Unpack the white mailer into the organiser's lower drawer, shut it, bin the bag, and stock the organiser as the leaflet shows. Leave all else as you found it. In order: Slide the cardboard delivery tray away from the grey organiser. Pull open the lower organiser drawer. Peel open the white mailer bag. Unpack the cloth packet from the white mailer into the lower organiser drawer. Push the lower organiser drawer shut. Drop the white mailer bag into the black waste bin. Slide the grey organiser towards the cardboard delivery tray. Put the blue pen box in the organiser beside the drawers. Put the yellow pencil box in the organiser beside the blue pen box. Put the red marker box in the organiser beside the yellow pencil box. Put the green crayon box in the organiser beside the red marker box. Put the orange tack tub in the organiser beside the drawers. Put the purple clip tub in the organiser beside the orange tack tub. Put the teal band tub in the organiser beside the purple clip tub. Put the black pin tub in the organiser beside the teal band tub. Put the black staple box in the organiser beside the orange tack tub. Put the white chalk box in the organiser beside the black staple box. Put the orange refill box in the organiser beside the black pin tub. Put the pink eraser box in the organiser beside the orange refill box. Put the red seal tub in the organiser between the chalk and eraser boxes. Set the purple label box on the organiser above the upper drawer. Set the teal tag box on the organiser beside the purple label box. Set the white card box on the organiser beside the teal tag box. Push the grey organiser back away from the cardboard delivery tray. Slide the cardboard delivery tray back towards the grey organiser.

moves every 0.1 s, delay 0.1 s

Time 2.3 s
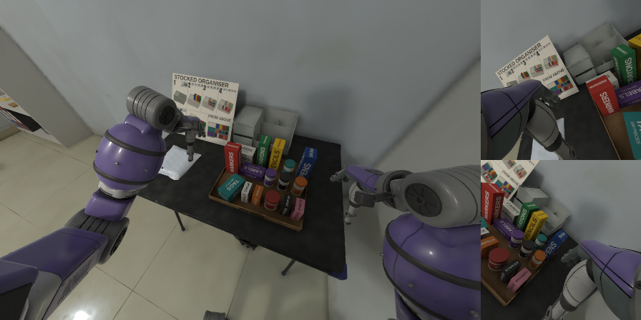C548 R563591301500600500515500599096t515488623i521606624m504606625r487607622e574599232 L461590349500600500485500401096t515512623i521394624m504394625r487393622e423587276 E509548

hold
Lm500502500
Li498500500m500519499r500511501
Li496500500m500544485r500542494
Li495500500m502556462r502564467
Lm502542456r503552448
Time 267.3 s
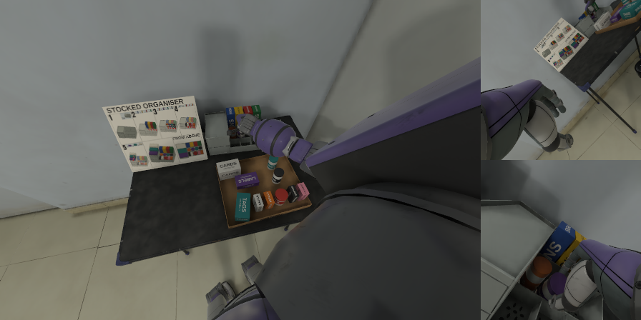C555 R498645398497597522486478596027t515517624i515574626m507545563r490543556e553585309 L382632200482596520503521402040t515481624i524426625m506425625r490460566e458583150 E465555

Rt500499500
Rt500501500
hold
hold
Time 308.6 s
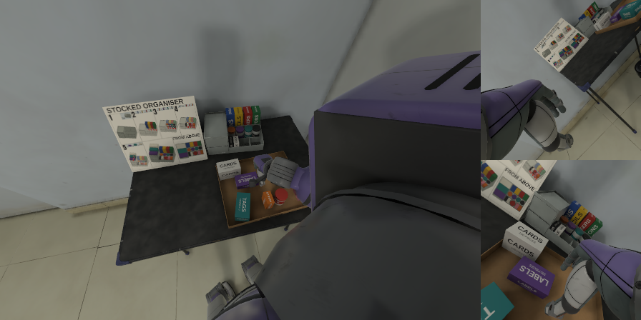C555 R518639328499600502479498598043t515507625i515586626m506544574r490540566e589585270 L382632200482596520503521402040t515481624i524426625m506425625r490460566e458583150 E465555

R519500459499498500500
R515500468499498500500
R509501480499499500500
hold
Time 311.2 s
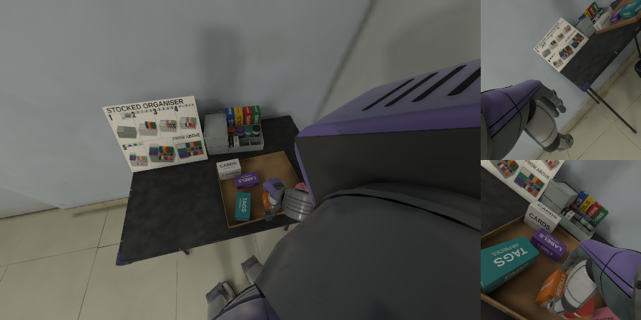C555 R526648310500600500474500597033t515512625i515576626m506544574r490540566e597577254 L382632200482596520503521402040t515481624i524426625m506425625r490460566e458583150 E465555

Rt500509499i501491499
Rt500510499i501491499m500500497r500500497
Rm500500497r500500497
Rm500500497
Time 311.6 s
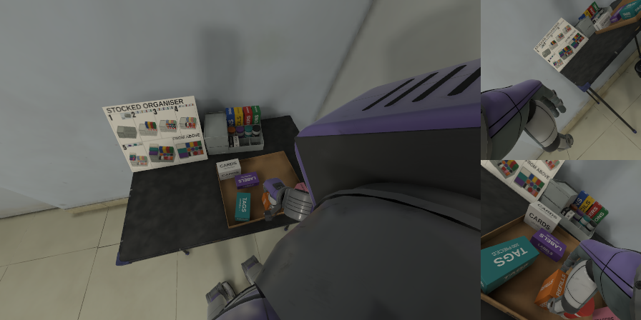C555 R526648310500600500474500597031t515513624i515575625m506544571r490540563e597577254 L382632200482596520503521402040t515481624i524426625m506425625r490460566e458583150 E465555

Rm500500497r500500497
hold
R500492502m500500497r500501497
R500478506
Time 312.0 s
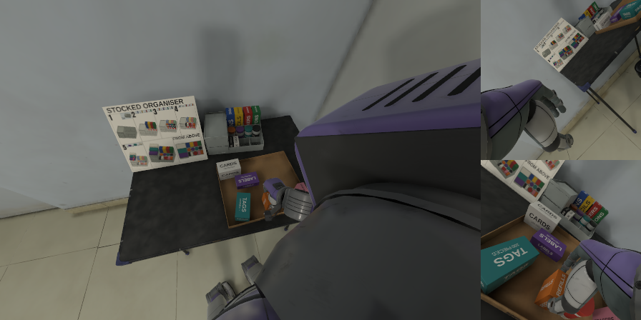C555 R526648310500600500474500597030t515513624i515575625m506544568r490540559e597577254 L382632200482596520503521402040t515481624i524426625m506425625r490460566e458583150 E465555

R499470518501501500500e507493519
R498469532502502500500m500500497r500501498e504496529
R497476542502503500500e498501534
R497482548502503500500
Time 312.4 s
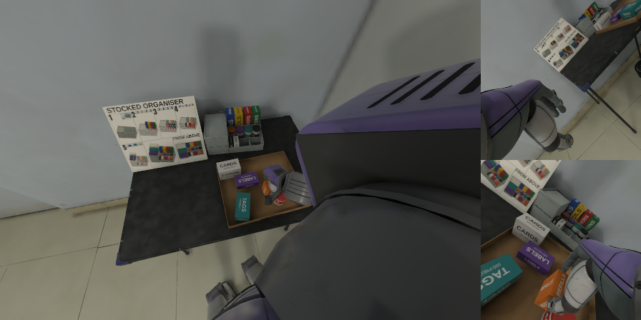C555 R525636320500600502476498597031t515513624i515575625m506544564r490542557e599575261 L382632200482596520503521402040t515481624i524426625m506425625r490460566e458583150 E465555

R497488549503502500500m500501499r500501499
R497490551503502501500
R496492552503503501500
R496492551503503501500
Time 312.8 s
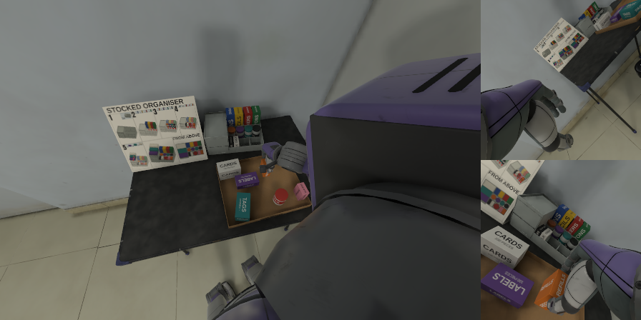C555 R524631342499600505480495598031t515513624i515575625m506545563r490543556e596577276 L382632200482596520503521402040t515481624i524426625m506425625r490460566e458583150 E465555

R497492550503503500500
R497491551503503500500
R497493550503503501500e483501529
R497495552503503501500
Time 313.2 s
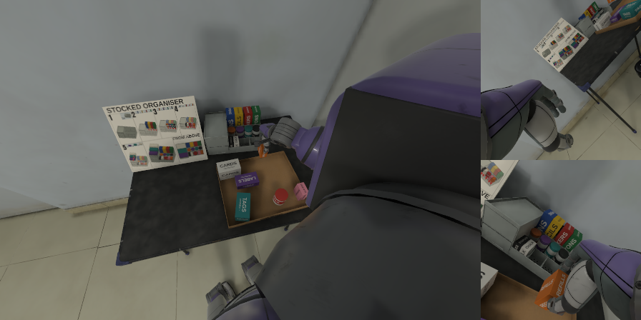C555 R522628364499600509484491598031t515513624i515575625m506545563r490543556e588579288 L382632200482596520503521402040t515481624i524426625m506425625r490460566e458583150 E465555

R497503549503503500500
R496513544503502500500
R497521533503501501500
R499524517502501501500
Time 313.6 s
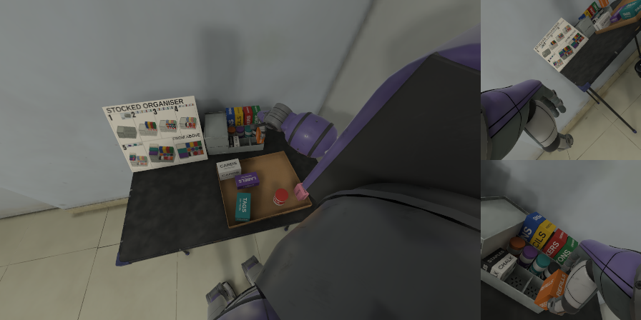C555 R521630385499599512488488599031t515514624i515575625m506545563r490543555e579580299 L382632200482596520503521402040t515481624i524426625m506425625r490460566e458583149 E465555

R500518504
R500509500
hold
hold
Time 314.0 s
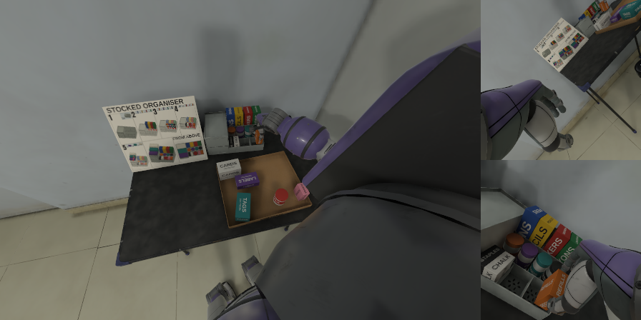C555 R521636387498599514489486598031t515513624i515575625m506545563r490543555e574583300 L382632200482596520503521402040t515481624i524426625m506425625r490460566e458583150 E465555

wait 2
R501500500500500499500
R503501502
R505501503501500499500
R504501502501500499500
R503503501
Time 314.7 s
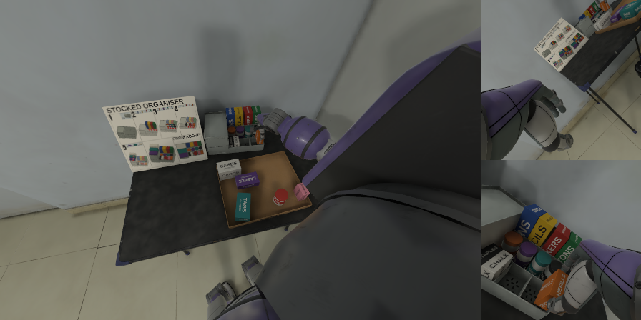C555 R522637388499599514489486598031t515513624i515575625m506545563r490543555e574583300 L382632200482596520503521402040t515481624i524426625m506425625r490460566e458583150 E465555

R501505500
R500505498
R500504498
R500504499499500500500
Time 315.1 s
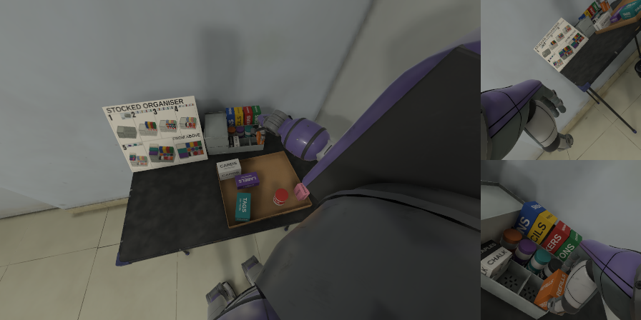C555 R523638388500599514489486598031t515513624i515575625m506545563r490543555e574584299 L382632200482596520503521402040t515481624i524426625m506425625r490460566e458583150 E465555

R500504501
R499503501499500500500
hold
hold
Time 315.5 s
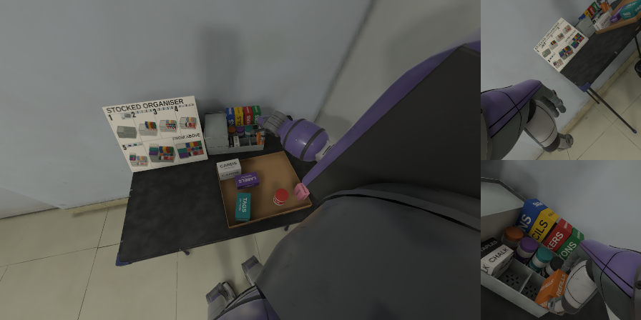C555 R523640388500599513489487598031t515514624i515575625m506545563r490543555e573584300 L382632200482596520503521402040t515481624i524426625m506425625r490460566e458583149 E465555

hold
hold
R500506502497500499500
R500513503495500499500
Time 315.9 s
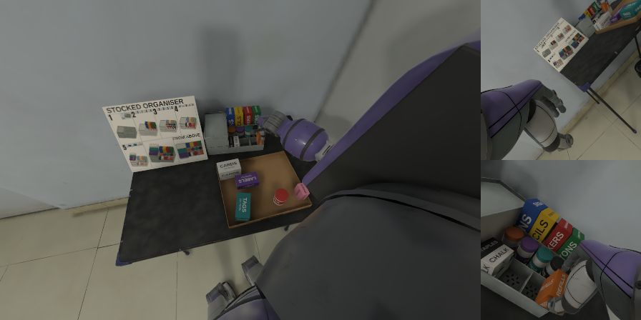C555 R522640388500599513489487598031t515514624i515575625m506545563r490543555e573584300 L382632200482596520503521402040t515481624i524426625m506425625r490460566e458583150 E465555

R500515504495501499500
R500515503496500499500
R500512502497500500500
R500509501t501506500i500493499
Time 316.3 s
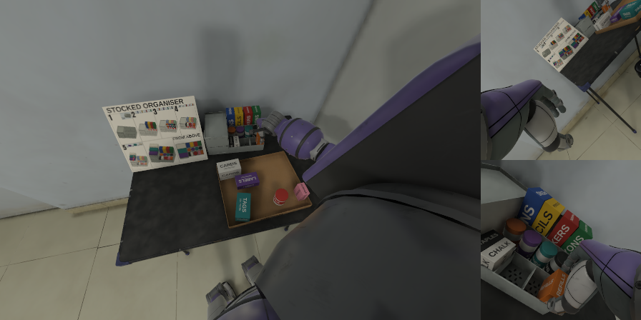C555 R523646389502600506489494599031t515514624i515575625m506545563r490543555e569584302 L382632200482596520503521402040t515481624i524426625m506425625r490460566e458583149 E465555

R501505499t500502500i500498500
Rt500499500i500501500
Ri500501500
Rt500497500i500502500
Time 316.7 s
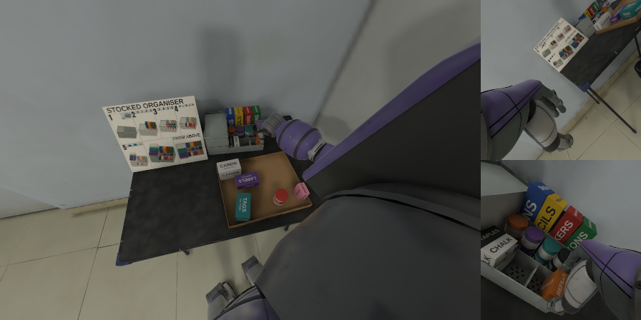C555 R522648389501600505489495599032t515513624i515576626m506545563r490543555e568585302 L382632200482596520503521402040t515481624i524426625m506425625r490460566e458583150 E465555

Rt500497500i500502500
Rt500496500i500504500
Rt500499500
Ri500504500
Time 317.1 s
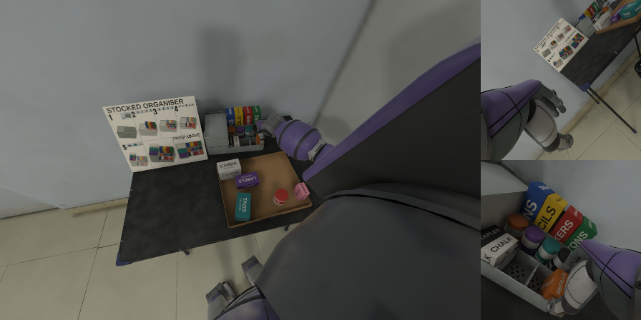C555 R523648389501600506489495599035t515511624i515578626m506545563r490543555e568585302 L382632200482596520503521402040t515481624i524426625m506425625r490460566e458583150 E465555

R500493501i500504499
R500482500t500501500i500503499
R503478495t500496500i500510499m500499504r500499503
R507482486499499499500t500497500m500498507r500497506
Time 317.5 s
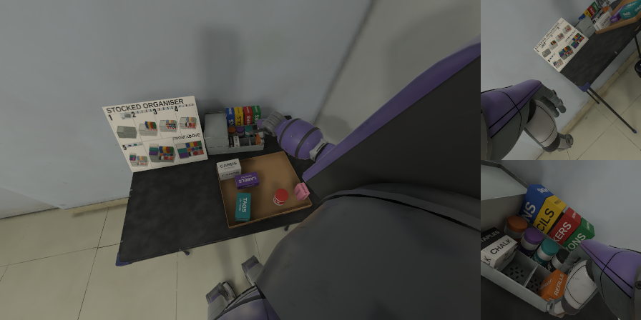C555 R523645389501600505489495599037t515510624i515581625m506545563r490543555e570584302 L382632200482596520503521402040t515481624i524426625m506425625r490460566e458583149 E465555

R514489473499498498500i500504500m500499509r500497507e528489487
R521495462499498498500r500498506e536487479
R525499455500497497500m500501504r500500505e539486473
R525501453499497497500m500500502e537484472
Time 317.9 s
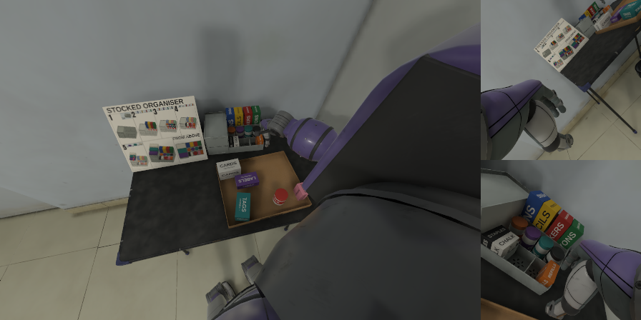C555 R530640376504600505486496599043t515507624i515587625m506543572r490540563e586578294 L382632200482596520503521402040t515481624i524426625m506425625r490460566e458583150 E465555

R525499454499498497500m500500502e534482472
R525499453499498497500
R526500452499497497500
R526499454499497498500
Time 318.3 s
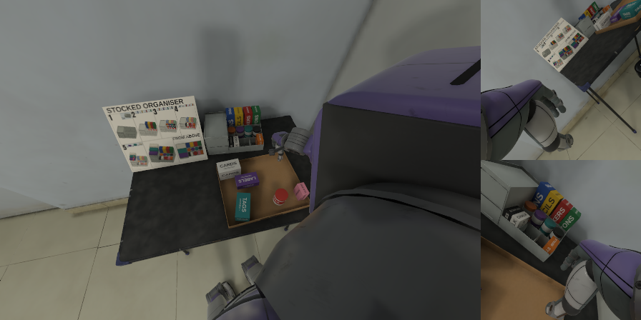C555 R541639355508600505482497598043t515507624i515587625m506543574r490540566e600570280 L382632200482596520503521402040t515481624i524426625m506425625r490460566e458583150 E465555

R526500454499497497500
R525501453499497497500
R525501454499498497500e516479459
R525500455499498497500e513477460
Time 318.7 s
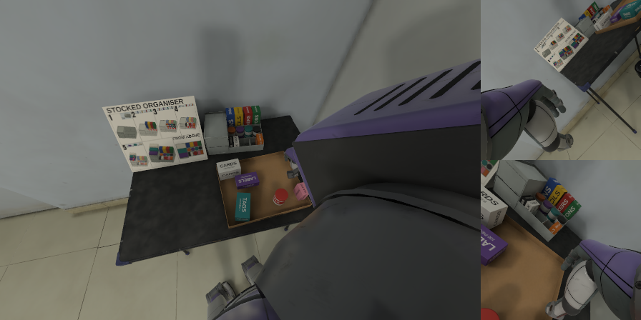C555 R553639335512599504478498597043t515507624i515587625m506544574r490540566e608561263 L382632200482596520503521402040t515481624i524426625m506425625r490460566e458583150 E465555

R522500461499498497500e509479465
R517500471
R510500483500499499500
hold
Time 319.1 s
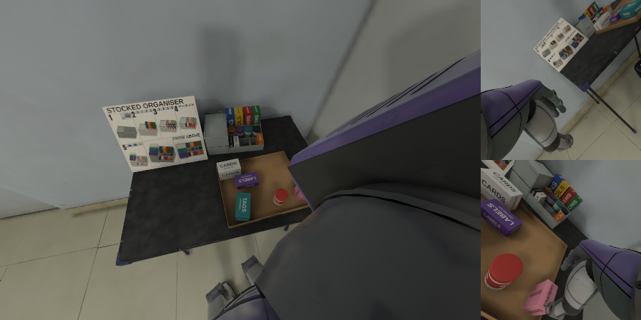C555 R561639321515599504476500597043t515507624i515587625m506544574r490540566e611555252 L382632200482596520503521402040t515481624i524426625m506425625r490460566e458583150 E465555

hold
R499511501499500499500
R499521501499501499500
R500523501
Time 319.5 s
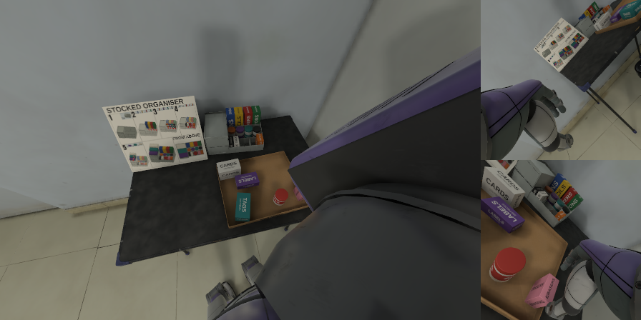C555 R561642319516599504475500597043t515507624i515587625m506544574r490540566e609558251 L382632200482596520503521402040t515481624i524426625m506425625r490460566e458583150 E465555

R500520500
R500512499
hold
R500500500
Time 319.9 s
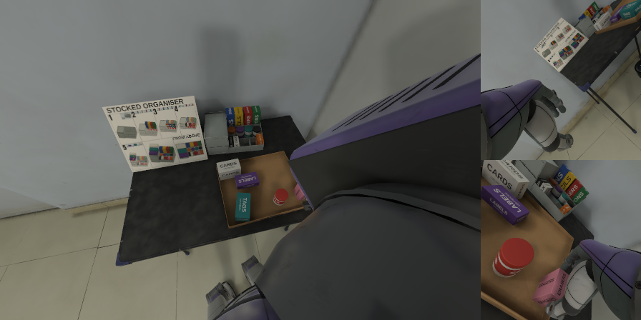C555 R561648319516599503476501597043t515507624i515587625m506544574r490540566e607561250 L382632200482596520503521402040t515481624i524426625m506425625r490460566e458583150 E465555

Rt500503500i499496500
Rt500505500i499493500
hold
Rt500504500i500494500
Rt500503500i500495500
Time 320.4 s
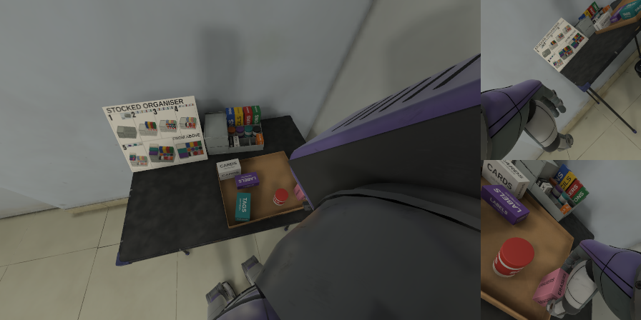C555 R561648319516599503476501597035t515512624i514580625m506544574r490540566e607561250 L382632200482596520503521402040t515481624i524426625m506425625r490460566e458583150 E465555

Rt500503500i500495500
Rt500503500i501500500
Rt501501500i501499500
Rt501505500i501494500m500500499r500500499
Rt501508499i501490499m500500497r500500497
hold
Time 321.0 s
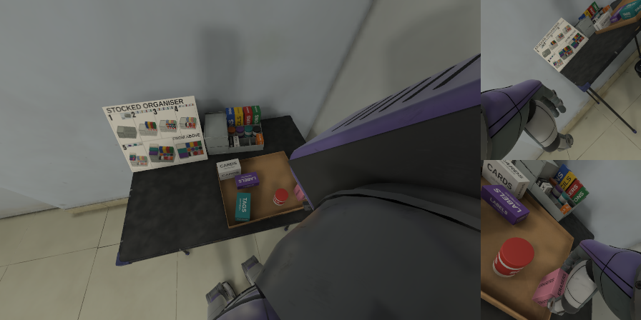C555 R561648319516599503476501597031t515514624i515577625m506544574r490540566e607561250 L382632200482596520503521402040t515481624i524426625m506425625r490460566e458583150 E465555

Rt500509499i500491499m500500497r500500497
Rm500500497r500500497
Ri501491499m500500497
Rm500500497r500500497
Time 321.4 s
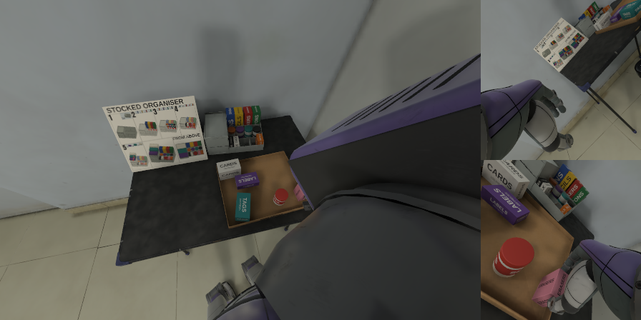C555 R561648319516599503476501597030t515515624i514576625m506544570r490540561e607561250 L382632200482596520503521402040t515481624i524426625m506425625r490460566e458583150 E465555

R499499502
R492493511m500500497r500501497
R484486522e501503525
R477480531e500504536
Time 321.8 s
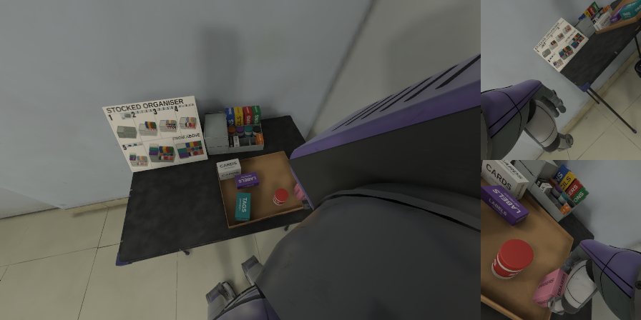C555 R560647321516599503476501597030t515515624i515576625m506544567r490541559e607562252 L382632200482596520503521402040t515481624i524426625m506425625r490460566e458583150 E465555

R473477536m500501497r500501498e496506543
R471477538e492508544
R470477540501500500500e488510543
R470481540502501500500e483512542
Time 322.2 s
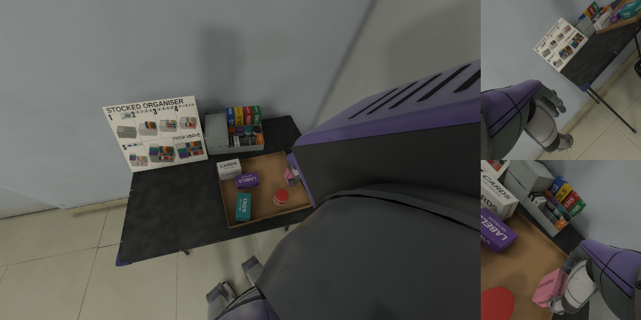C555 R547637338516599504476500597030t515515624i515576625m506545563r490542556e604566274 L382632200482596520503521402040t515481624i524426625m506425625r490460566e458583150 E465555

R470484540502502501500
R470484541503503501500
R469487541503503501500
R468489542504503501500
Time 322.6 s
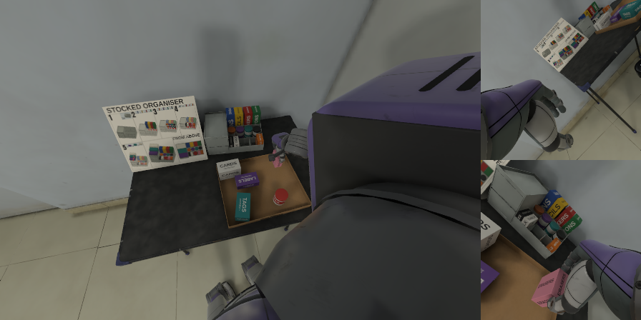C555 R534630356516599506479497598030t515515624i515576625m506545563r490542556e593574289 L382632200482596520503521402040t515481624i524426625m506425625r490460566e458583150 E465555

R468491541505503501500
R467493542505504501500
R469497541504504501500
R470507540504504501500
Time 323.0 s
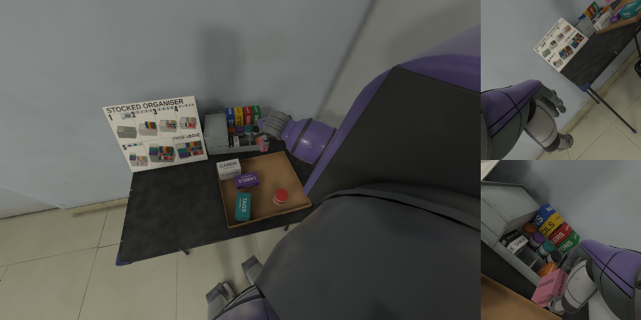C555 R522628371515598510484492598030t515515624i515576625m506545563r490542556e580581297 L382632200482596520503521402040t515481624i524426625m506425625r490460566e458583150 E465555

R473517535505503501500
R483522522
R492522510502501501500
R499514502
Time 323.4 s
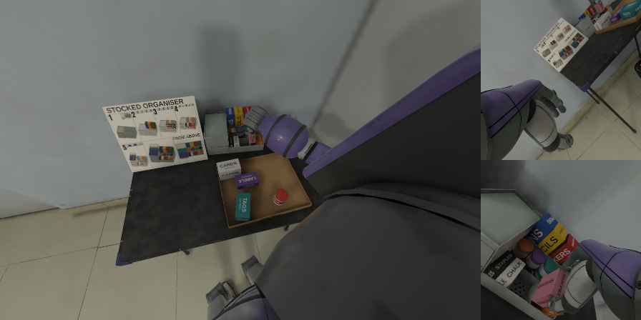C555 R511633386515598514488488599030t515515624i515576625m506545563r490542556e563586304 L382632200482596520503521402040t515481624i524426625m506425625r490460566e458583150 E465555

R500505500t501509500r500501500
hold
hold
R502500500
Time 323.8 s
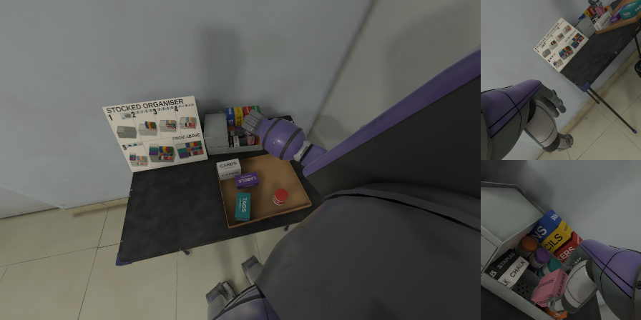C555 R510637387514598515489487598030t515515625i515576625m506545563r490543556e561587303 L382632200482596520503521402040t515481624i524426625m506425625r490460566e458583150 E465555

R504500500
R506500501501501500500
R506499501
R506499501
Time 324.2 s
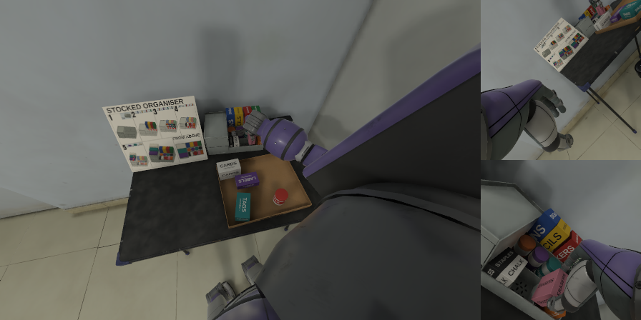C555 R512637387514598515489486598030t515515625i515576625m506545563r490543556e562587303 L382632200482596520503521402040t515481624i524426625m506425625r490460566e458583150 E465555

R506500500500501499500
R505500500
R503502500e503498501
R502504500e502498501
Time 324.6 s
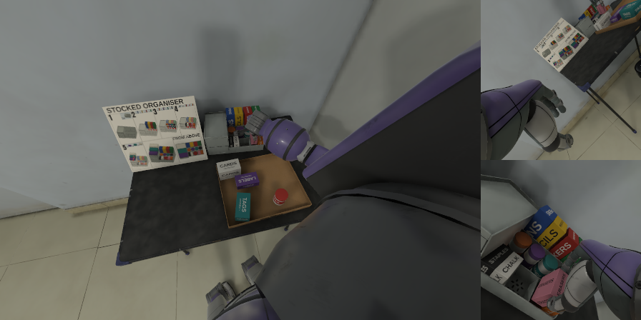C555 R514637387515598515490486599030t515515625i515576625m506545563r490543556e564587302 L382632200482596520503521402040t515481624i524426625m506425625r490460566e458583150 E465555

R501505499
R500504498
R500504498
R500504500499500500500
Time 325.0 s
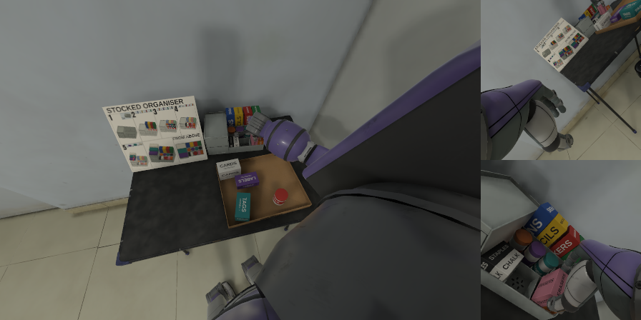C555 R515639387515598515490486599030t515515625i515576625m506545563r490543556e564587302 L382632200482596520503521402040t515481624i524426625m506425625r490460566e458583150 E465555

R499503501
R499501501499500500500
hold
hold
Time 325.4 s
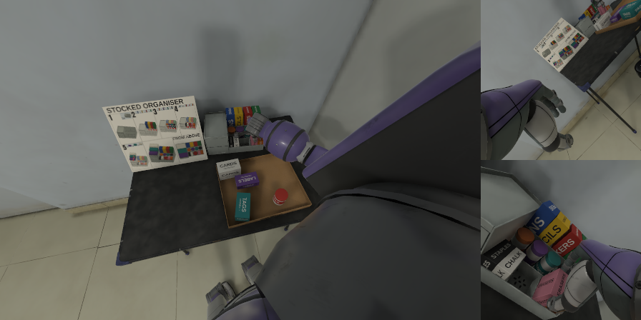C555 R515640387515598514490487599030t515515625i515576625m506545563r490543556e563587303 L382632200482596520503521402040t515481624i524426625m506425625r490460566e458583150 E465555

hold
R500506502498500500500
R500513504496500500500
R499515504495500499500
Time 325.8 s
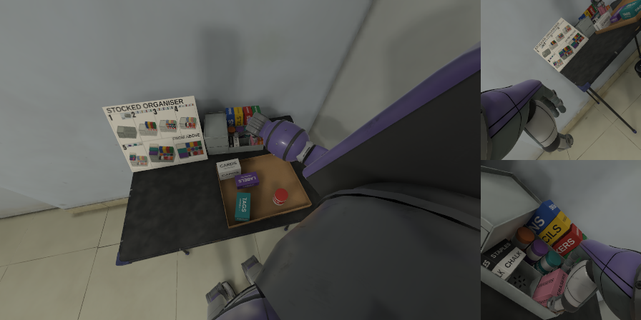C555 R515642387515598512490489599030t515515625i515576625m506545563r490543556e562587304 L382632200482596520503521402040t515481624i524426625m506425625r490460566e458583150 E465555

R500514503496500499500
R500512502497500500500
R500509501t501507499i500494499
R500504499t500502500i500498500
